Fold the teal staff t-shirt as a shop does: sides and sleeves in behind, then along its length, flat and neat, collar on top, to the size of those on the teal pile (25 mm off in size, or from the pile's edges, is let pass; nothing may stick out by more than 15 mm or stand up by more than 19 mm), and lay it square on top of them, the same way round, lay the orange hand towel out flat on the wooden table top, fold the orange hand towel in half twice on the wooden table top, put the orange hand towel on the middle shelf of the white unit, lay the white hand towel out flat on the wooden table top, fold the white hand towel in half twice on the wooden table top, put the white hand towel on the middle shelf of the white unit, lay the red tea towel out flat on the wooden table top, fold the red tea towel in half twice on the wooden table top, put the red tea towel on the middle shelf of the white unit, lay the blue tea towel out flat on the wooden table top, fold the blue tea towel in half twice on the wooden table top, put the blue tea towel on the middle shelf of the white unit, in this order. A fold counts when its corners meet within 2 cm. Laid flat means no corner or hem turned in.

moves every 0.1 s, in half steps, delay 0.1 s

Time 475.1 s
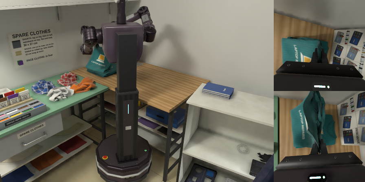C525 R444655798481586547560472575007e523560767 L405655829506587549556456570008e397630729

R498484491 L498480491500502497500e438450496
R494474487 L494474487499504496500e430436493
R491468484500502500500 L490470482500504494500e440440492
R490466482 L488466481500504494500e454450490
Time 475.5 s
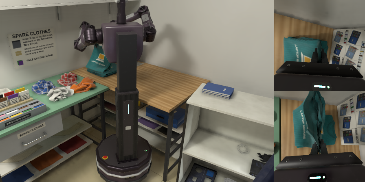C525 R443651796481586547560472575007e522557766 L404651828509587549556455569008e383619727

R488468481 L491468481499504493500e465458491
R488470481500502500500 L491468484499504493500e471460491
R488472481 L491470484500504494500e475464493
R490474482500502500500 L493472483502504496500e475472487
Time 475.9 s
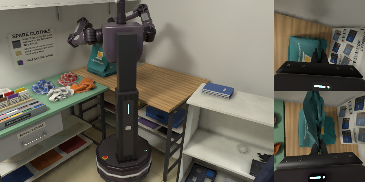C525 R440644792482586547561472574007e520554763 L401644824515586549555452568008e375611724

R488474481 L491474481500504494500e479474489
R490474480 L490472482499506493500e482474489
R489476478499502501500 L491474481499506493500e482478486
R487476479 L490474480501506492500e481480485
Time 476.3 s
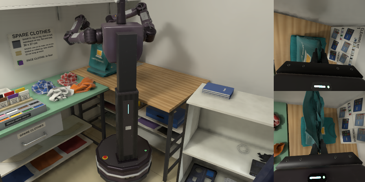C525 R436638788482587547562473574007e517551761 L398638820521585548555449566008e370606720

R487476479497502500500 L487474479501506492500e484480488
R487478477 L487476479499506493500e484476485
R487480477 L490478480499506493500e484478482
R486484478499502501500 L489482478501506492500e484484482
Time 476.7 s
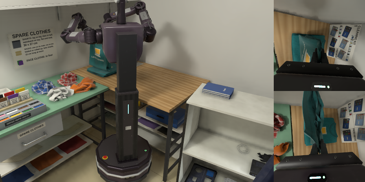C525 R433634784483587546562473573007e514549759 L395634816529583547555445564008e365601716

R487488479 L489488478501504492500e486492481
R487492477 L487492479500504494500e490496485
R487496477500502500500 L487496479499504496500e491494487
R487498479 L490498480499504499500e492494488
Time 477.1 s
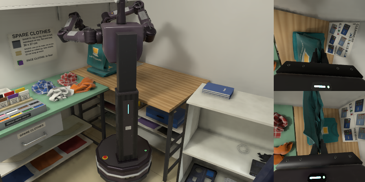C525 R429632779484587546563474573007e510549757 L391632812534582546554443562008e362599711

R486500478499502501500 L490498480499504499500e492492488
R486498478 L490498480e491490490
R489498478500502500500 L487498479499502499500e491490484
R487500477 L487498479500504500500e492492488
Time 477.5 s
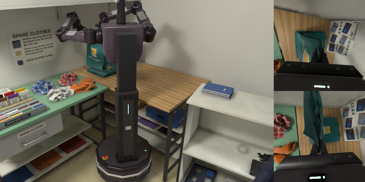C525 R425632775484588546564474572007e505549755 L388632808536582544554443562008e359598707

R484500476 L489500478500504500500e492494488
R486502478500502500500 L489502478499502499500e492494485
R487500479 L488500481499502499500e494490484
R486502478e478498485 L488500481499504499500e494490487
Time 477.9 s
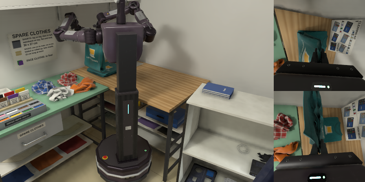C525 R421633770485588546565474571007e500549753 L385633804538582543555443561008e357596703

R489502478500502503500e478494482 L490502480e495494488
R491502481e481494482 L493502483499502499500e495494491
R494502487e484496485 L495500488e498492494
R498500494 L498498494
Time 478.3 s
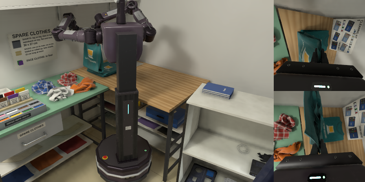C525 R419634767485588546566474571007e497547749 L382634801539582542555443560008e355594700

L502498496
hold
hold
hold
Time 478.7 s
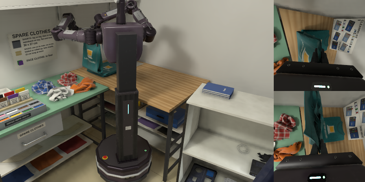C525 R418634767485588546566474571007e497547749 L382634800539582542555443560008e355594700

hold
R504496496
L506498498
hold
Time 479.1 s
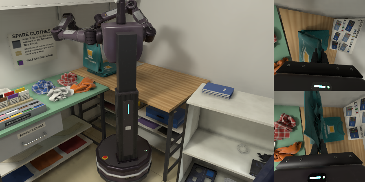C525 R418634766485587546566474571007e497547749 L382634800539582542555443560008e355594700

hold
L503496497
hold
hold
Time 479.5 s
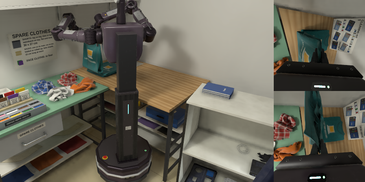C525 R419634766485588546566474571007e497547749 L382634800539582542555443560008e355594700

L503498497
hold
hold
hold
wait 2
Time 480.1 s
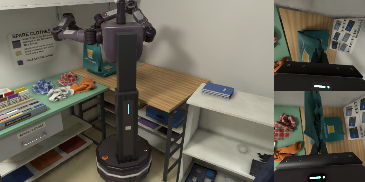C525 R419634766485588546566474571007e497547749 L382634800539582542555443560008e355594700

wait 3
R503504497 L502502496
R503512497500500500500 L502510496
R503518497 L502518496e497498497
R503520497 L500520494e496494493
R504520499500498500500 L500518494
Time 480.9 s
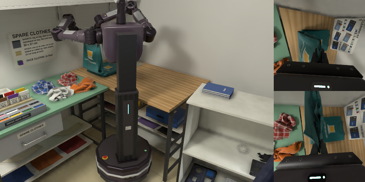C525 R418637766485588546566474571007e496549749 L382637800539582541556443561008e354594698

R504520499 L502518496503498500500
R504516499 L504516499501496501500
R504512499 L506512500
R511508506 L510508505500498503500
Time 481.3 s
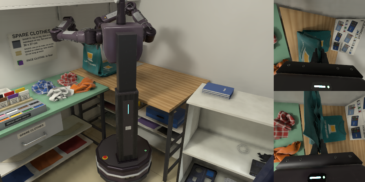C525 R419641766485588546565474572007e495551750 L382641800538582543555443561008e354596697

R518506514500498500500 L513506512501498504500
R521506521 L521504521502496506500
R525506526 L525504526501496507500
R529504530e525498516 L528502529500496506500
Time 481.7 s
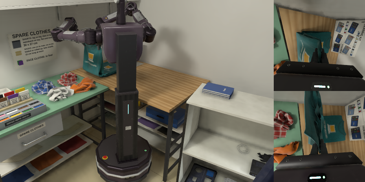C525 R422643770484588546564474572007e499551753 L385643803534583544555444562008e355596701

R531504532e527496516 L529502530501496504500
R531504532e527500516 L529504530501498504500
R529506530500498500500 L528506529501496504500
R528506529 L527506527502496506500
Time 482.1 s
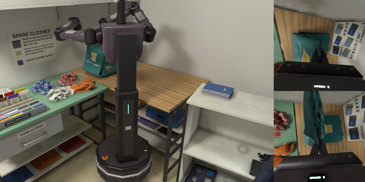C525 R428645778484588545564474572007e505551756 L390645810531584545555446564008e359596708

R527508527500498503500 L524508524501496507500
R525510526 L526510523501496507500
R525512526 L526512523502496509500
R525516526 L524514524501496510500
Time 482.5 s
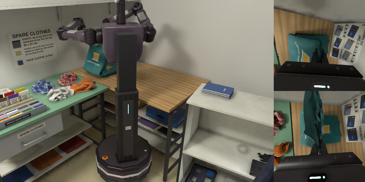C525 R434647785483588545563475573007e511552760 L396648817524585546556449565008e363596713

R525516526500500503500 L523516525499496508500
R525518526500498503500 L524516524499496508500
R524520524e518508511 L523518523501496507500
R524520524 L523518523502496509500
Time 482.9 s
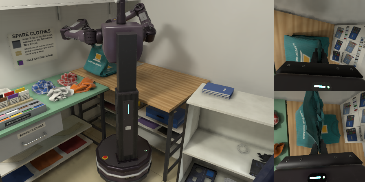C525 R438651790481587545562475574007e516554763 L400651822518587547557452567008e368597720

R523518523500500503500 L521520521501496510500
R523518523 L521520521499496508500e535512533
R524518524500498503500 L523518523500496506500
R521522524e523526517 L521520521500496506500
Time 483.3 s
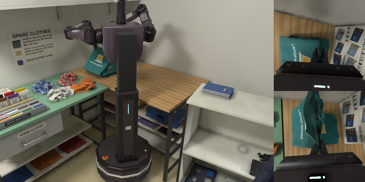C525 R443656796480587545562476574007e521556765 L404656828512587547557455569008e374599725

R521522524e524536521 L520522520501498507500
R521522521e524532518 L520522520501498507500
R521522521500500503500 L520522520501498507500
R521524521 L520524520499496508500
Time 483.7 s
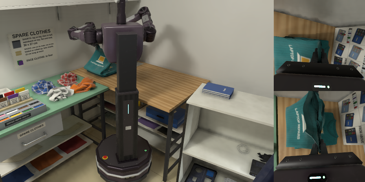C525 R447662802479587544562477575007e526562769 L409662834506588547558458570008e380600730

R521524521501498501500 L520524520499496508500
R519526521 L519524518501498507500
R517526519 L516524515500498506500
R515520514499500501500 L512520513500498506500
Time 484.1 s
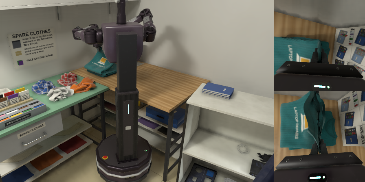C525 R451667807478587545561477575007e529566770 L412667838501588547558461571008e388601735

R511512509 L509514508501498504500
R507506505 L507506502
hold
hold
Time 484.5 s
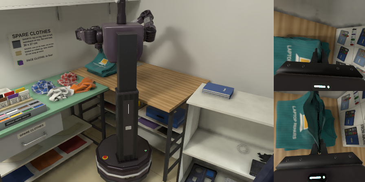C525 R453670809478587544561477576007e530568771 L414670840499588548558462572008e390602736

L499496496499500501500
hold
hold
hold
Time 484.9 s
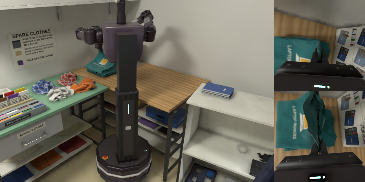C525 R453670809478587544561477576007e530568771 L414670840498588547558463572008e391602737

hold
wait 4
R499498496 L499498496
R496498496501498501500 L495498494 B500500498
R492498494 L489498491500498500500 B500500495
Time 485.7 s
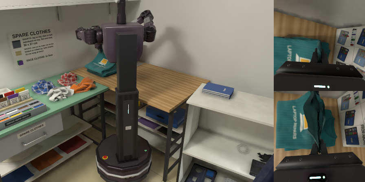C525 R453670809477587544561477576007e530568771 L414670840499588547558463572008e391602736

R489498494500498500500 L485498489500496500500 B500500493
R483498493500496500500 L480500486500496500500 B501500491
R479498492499494501500 L474500483500496500500 B501500489
R476498492499494501500 L471498483499496501500 B501500487
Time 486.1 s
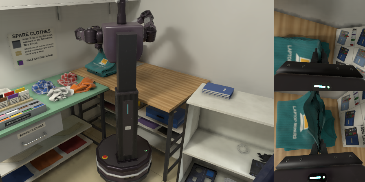C525 R452670809477587544561478576007e531568770 L414670840499588547558462572008e388602737

R472498490500494500500 L467498481499494501500 B501500485
R470498487500494500500 L462498478500492500500 B501500484
R468498488500494500500 L459500475500492500500 B501500483
R464498487501492501500 L456498475499494501500 B501500481
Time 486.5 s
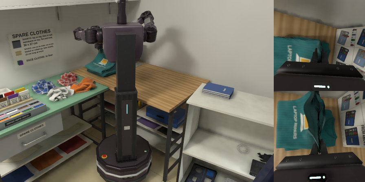C525 R452670809478587544561477576007e531569768 L413670840499588547558462573008e385603738

R463498485501492501500 L455498476499492501500 B501500480
R463498485500492500500 L453498475500492500500 B501500479
R461498486499492501500 L451498472501492501500 B501500478
R457498485499490501500e466504498 L448496471501490501500 B502500477
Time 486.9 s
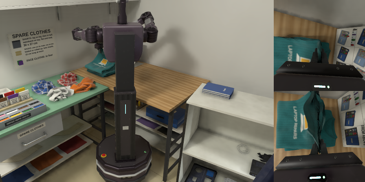C525 R452670809477587544561478576007e531571766 L413670840498588547558462572008e381603740

R457498485500490500500 L448498471499490501500 B502500477
R457498485501492501500 L447498470499492501500 B501500476
R458498483501492501500 L447498470500490500500 B501500476
R458496483500490500500 L448496471500490500500 B502500477
